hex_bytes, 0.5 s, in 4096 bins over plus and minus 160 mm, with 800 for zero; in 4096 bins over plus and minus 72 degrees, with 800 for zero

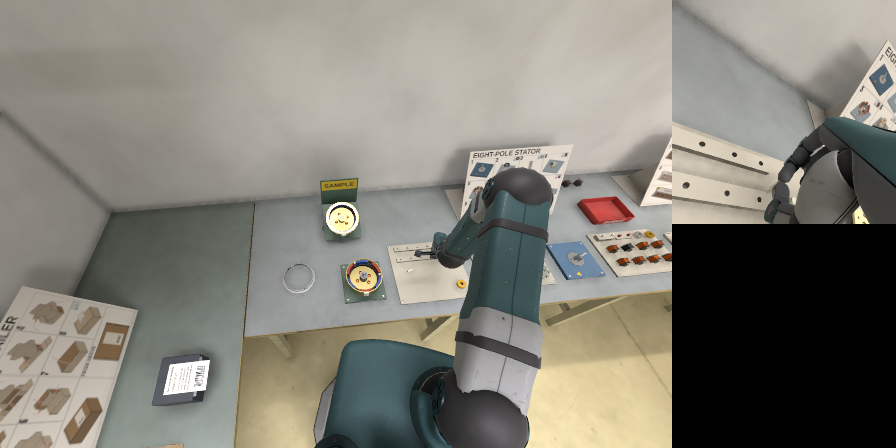R 367 902 504, 3 100 7, 35 -7 93, 0, tips 17 36 106, 19 54 108, 7 45 63. Base. Head 14 55. Camera 1758, 0 82 57, 100 0 0

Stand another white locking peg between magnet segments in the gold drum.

C1750D5C580C8266FBFFF7FE7E580380380D8078007FF82A800800800800800
